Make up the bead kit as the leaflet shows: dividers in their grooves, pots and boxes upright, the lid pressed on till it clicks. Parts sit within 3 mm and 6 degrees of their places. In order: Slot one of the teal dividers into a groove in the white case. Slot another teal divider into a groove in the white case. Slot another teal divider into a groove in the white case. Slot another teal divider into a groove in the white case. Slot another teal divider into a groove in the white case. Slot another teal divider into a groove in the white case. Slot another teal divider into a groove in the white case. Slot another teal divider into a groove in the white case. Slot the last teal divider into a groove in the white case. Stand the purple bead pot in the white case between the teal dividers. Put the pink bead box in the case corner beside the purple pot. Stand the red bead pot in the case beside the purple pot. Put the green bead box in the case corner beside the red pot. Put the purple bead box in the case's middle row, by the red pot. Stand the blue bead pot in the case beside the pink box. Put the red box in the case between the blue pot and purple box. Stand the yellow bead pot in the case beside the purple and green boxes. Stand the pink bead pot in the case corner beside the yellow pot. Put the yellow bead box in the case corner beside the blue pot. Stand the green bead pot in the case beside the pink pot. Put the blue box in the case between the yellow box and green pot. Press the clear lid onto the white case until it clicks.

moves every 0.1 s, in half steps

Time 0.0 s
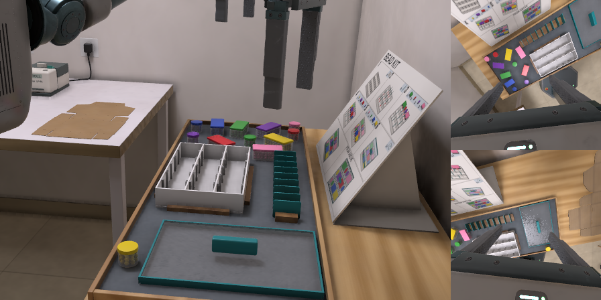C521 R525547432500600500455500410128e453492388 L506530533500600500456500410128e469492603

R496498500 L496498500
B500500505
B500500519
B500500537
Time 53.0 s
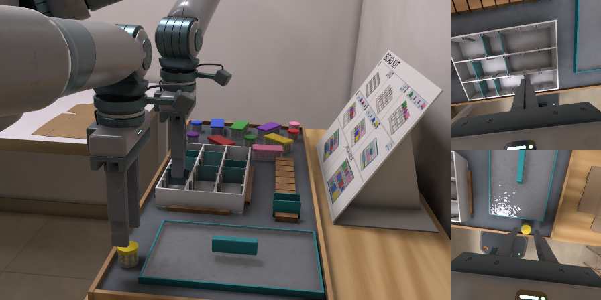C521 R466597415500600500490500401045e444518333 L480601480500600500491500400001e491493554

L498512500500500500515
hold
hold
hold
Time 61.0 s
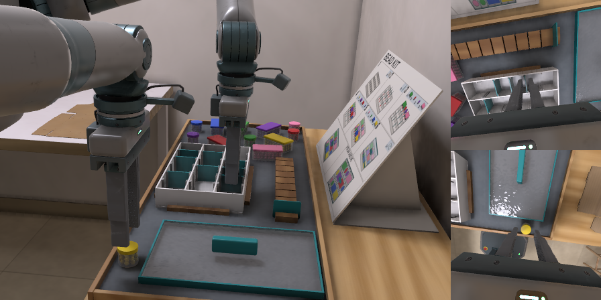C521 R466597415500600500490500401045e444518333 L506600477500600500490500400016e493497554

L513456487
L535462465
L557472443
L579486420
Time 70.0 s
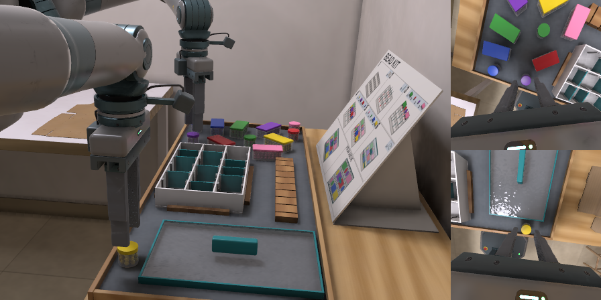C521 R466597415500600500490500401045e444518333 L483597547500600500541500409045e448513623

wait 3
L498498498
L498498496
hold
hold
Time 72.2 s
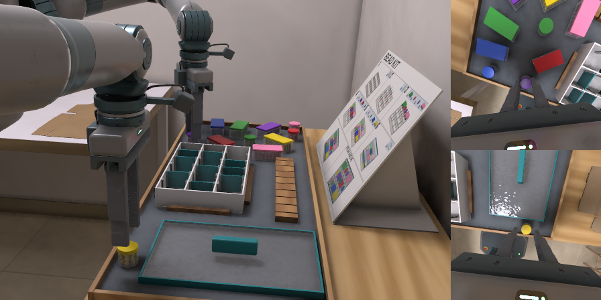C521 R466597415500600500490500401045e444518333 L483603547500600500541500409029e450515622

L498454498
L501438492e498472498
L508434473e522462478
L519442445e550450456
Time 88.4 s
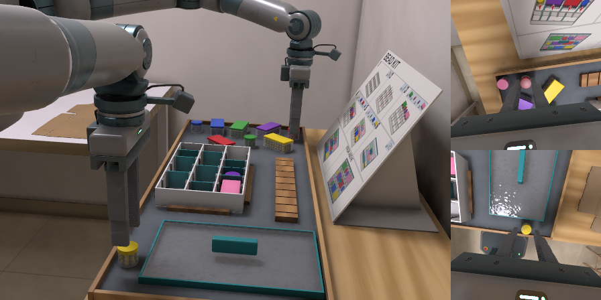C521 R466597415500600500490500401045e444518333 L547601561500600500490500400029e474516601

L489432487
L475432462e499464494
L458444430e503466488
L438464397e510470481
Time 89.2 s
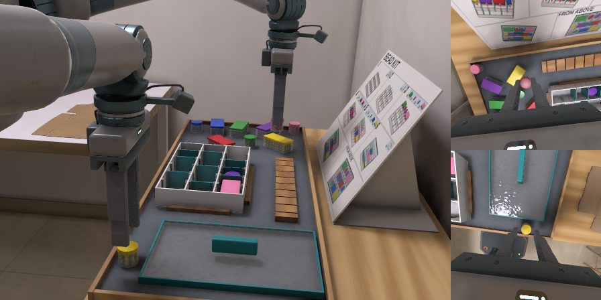C521 R466597415500600500490500401045e444518333 L533588537501600501490501400029e476506596

L416498356
L414500356
L416500358e545482415
L422500371e541478413
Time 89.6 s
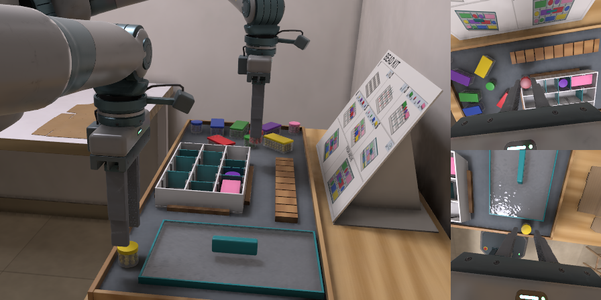C521 R466597415500600500490500401045e444518333 L517589509500600501490501400029e483503585

L433502388
L451508420
L466514449
L482512476
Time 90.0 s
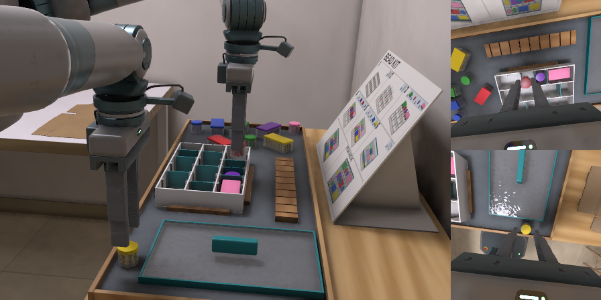C521 R466597414500600500490500401045e444518333 L508590494500600501490501400029e488501573

hold
hold
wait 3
L500498502
L500500504
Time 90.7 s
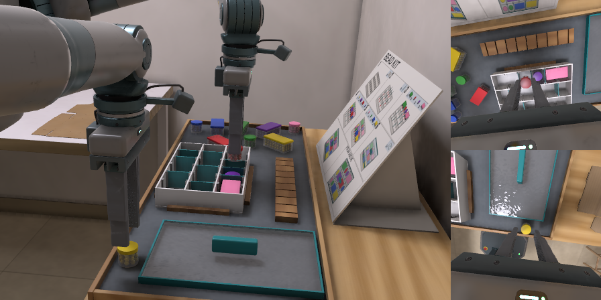C521 R466597415500600500490500401045e444518333 L507591492500600500490500400029e488501572

hold
hold
hold
L498514500
L498530500
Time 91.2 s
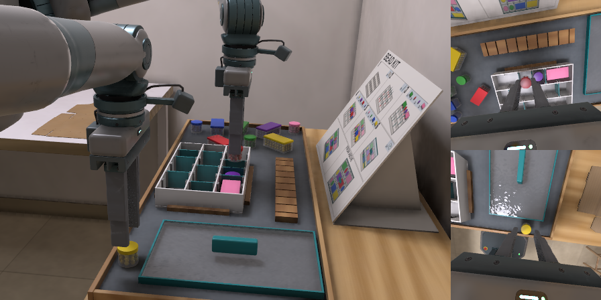C521 R466597415500600500490500401045e444518333 L508591493500600500490500400029e488502573

L498540502
L498536502
L498522502
L498510502500500498511
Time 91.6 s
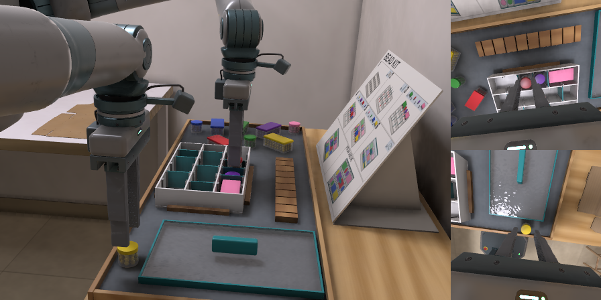C521 R466597415500600500490500401045e444518333 L507598493500600500490500400029e489506572

L498500500
hold
hold
L498496500
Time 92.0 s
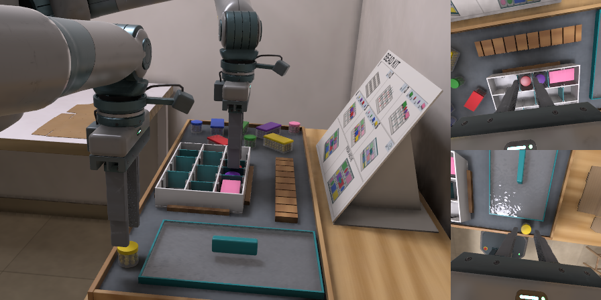C521 R466597415500600500490500401045e444518333 L507598493500600500490500400040e490506572

L498486502
L499476508500500500540
L499472532500502500540
L501476562500504500523e473490554
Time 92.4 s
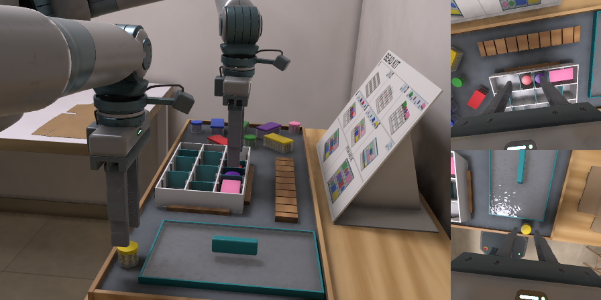C521 R466597415500600500490500401045e444518333 L508595494500600500490500400080e489504574

L503484603500506500500e457498587
L507490633500508500500e440506611
L507496655500512500500e428518622
L508498663500514500500e417524624
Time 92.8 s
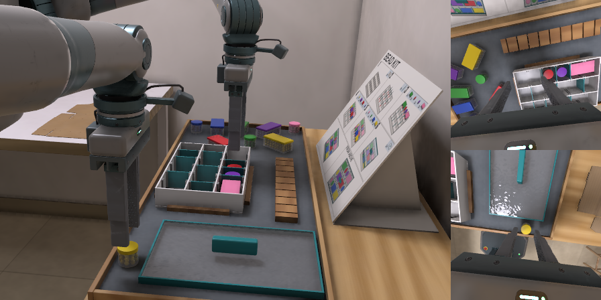C521 R466597415500600500490500401045e444518333 L509593514500600500485500401084e479505591

L508498665500514500500e412524615
L508498663502514500500
L508498663502512500500
L509500661502512500500
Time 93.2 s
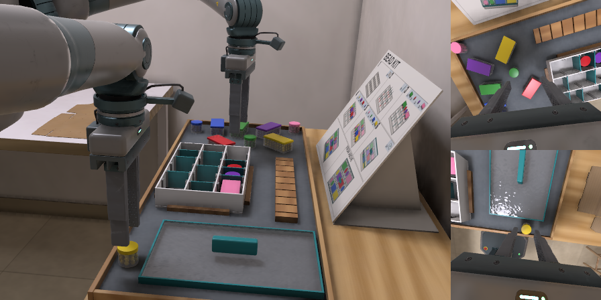C521 R466597415500600500490500401045e444518333 L511593542500600499477499403084e463509611

L507502651502510500500
L505506633502510500500e431526554
L502514595e455514532
L501518558e477508516
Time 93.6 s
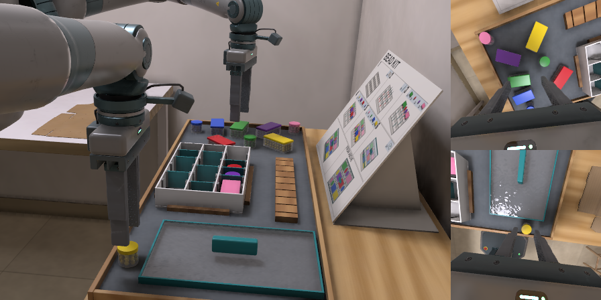C521 R466596415500600500490500401045e444518333 L512595566500600499471499404084e449515623

L500516526e494510505
Le502508500
hold
hold
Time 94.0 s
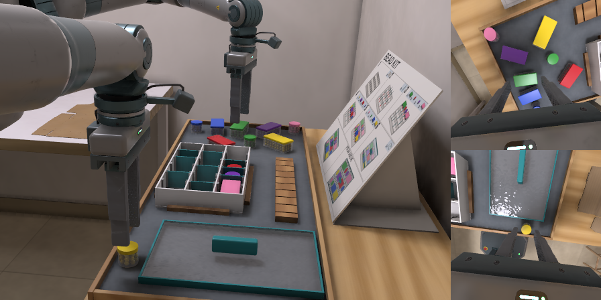C521 R466597415500600500490500401045e444518333 L512597569500600500471500404084e448516624

hold
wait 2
L498496498
L498496496
hold
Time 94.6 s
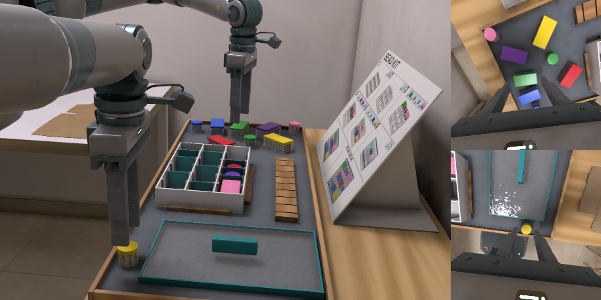C521 R466597415500600500490500401045e444518333 L512597569500600500471500404084e448516624

hold
hold
hold
L498512500
L498526502
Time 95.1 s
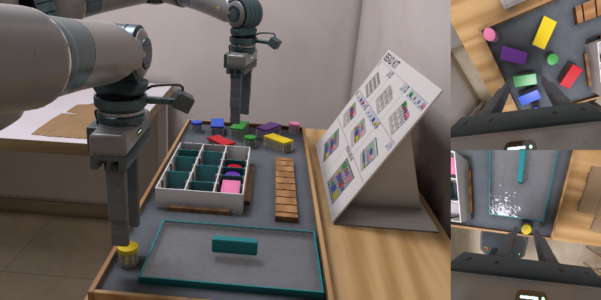C521 R466597415500600500490500401045e444518333 L512598569500600500471500404084e448516624

L498534502
L498532500
L498520500
L498508500500500500460
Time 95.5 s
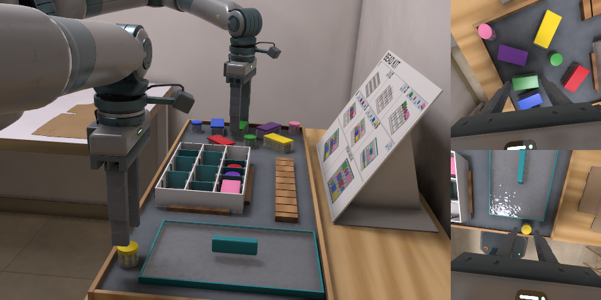C521 R466597415500600500490500401045e444518333 L512603569500600500471500404084e449518623

L498500500500500500460
L498498498500500500460
L498498498500500498490
L498498498500500498490
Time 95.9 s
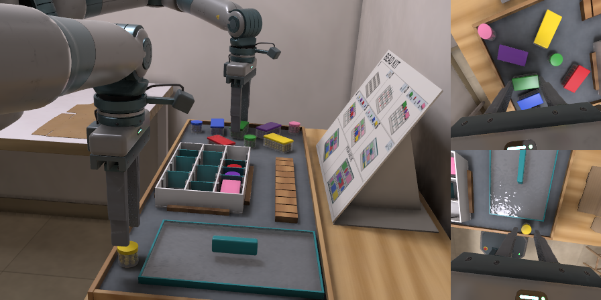C521 R466597415500600500490500401045e444518333 L512603569500600500471500404069e449518623

L498498500500500500490
L498496500
L498484500
L498470498
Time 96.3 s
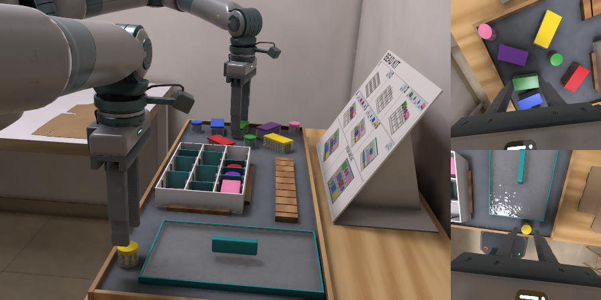C521 R466597415500600500490500401045e444518333 L512603569500600500471500404069e449518624

L498448496
L497432488e502472494
L495432459500496500500
L494442425500494500500
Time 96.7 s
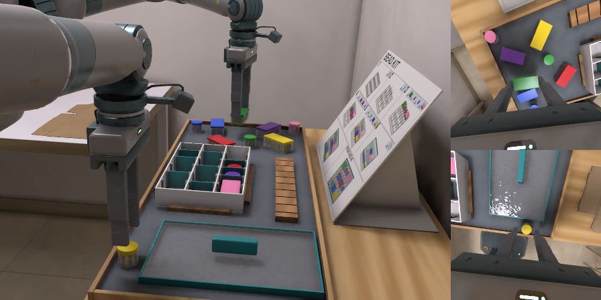C521 R466597415500600500490500401045e444518333 L512592566500600500472500404069e448514623

L491462389502490500500
L491478363500488500500e582462431
L489490347500484500500e591462417
L489496341498484500500e594464406
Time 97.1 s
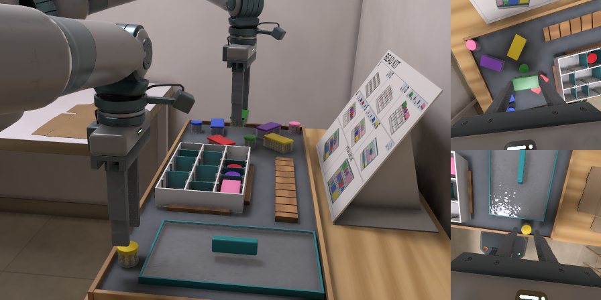C521 R466597415500600500490500401045e444518333 L511588543500600501480501402069e460508613

L489498341498484500500e593468397
L489498345498486500500
L490500359498488500500
L490504377498490500500
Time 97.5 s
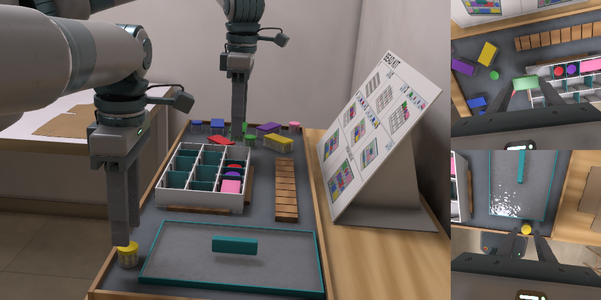C521 R466597415500600500490500401045e444518333 L509589517500600501488501401069e476503595

L493508413
L495512445
hold
L497504492
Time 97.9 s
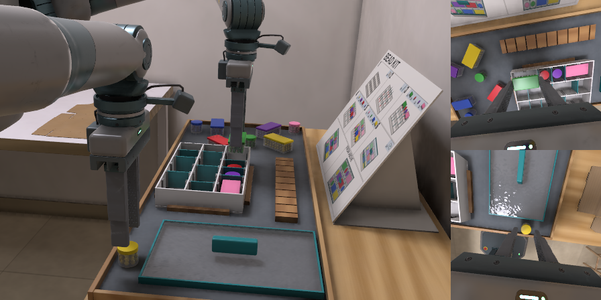C521 R466597415500600500490500401045e444518333 L509591508500600501490501401069e482503586

hold
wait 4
L500500502
hold
hold
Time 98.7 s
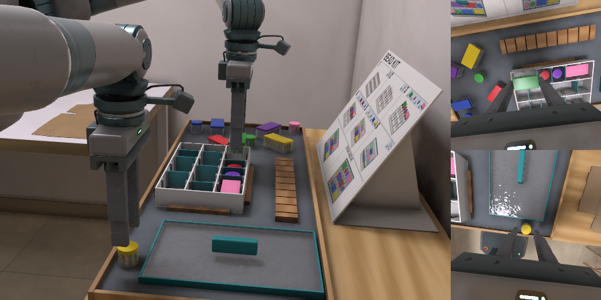C521 R466597415500600500490500401045e444518333 L509591508500600500490500401069e482503586

hold
L498514502
L498530502e506512495
L498540502
L498534500
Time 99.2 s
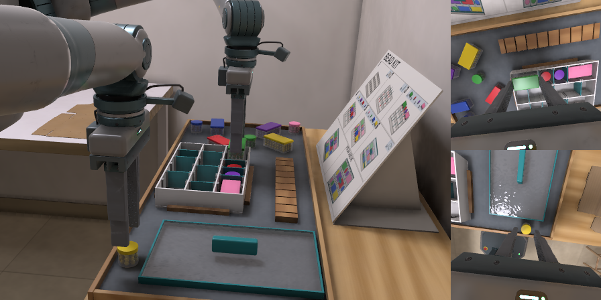C521 R466597415500600500490500401045e444518333 L509595508500600500490500401069e483505586

L498522500
L498510500500500500510
hold
L498498500
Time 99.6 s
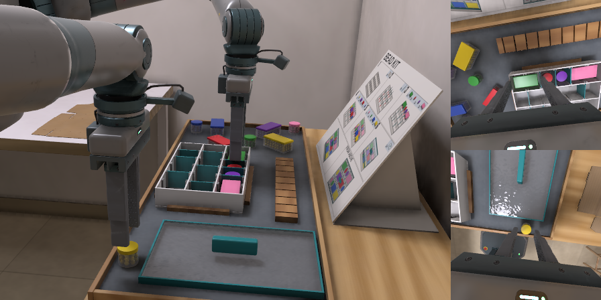C521 R466597415500600500490500401045e444518333 L509598508500600500490500401079e483506585

hold
L498496500
L498486502
L500476504
L506472521500496500500
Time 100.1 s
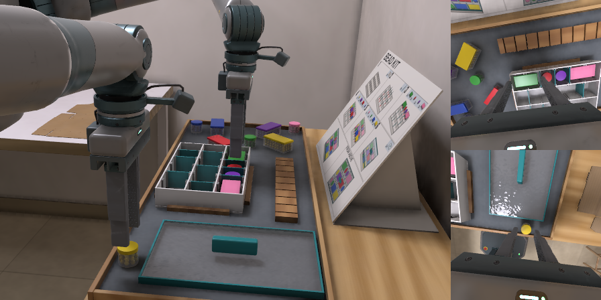C521 R466597415500600500490500401045e444518333 L509596508500600500490500401079e483506586

L514476543500488500471
L526484576500472500500
L536490601500456500500e456504567
L544494624500440500500e450506570
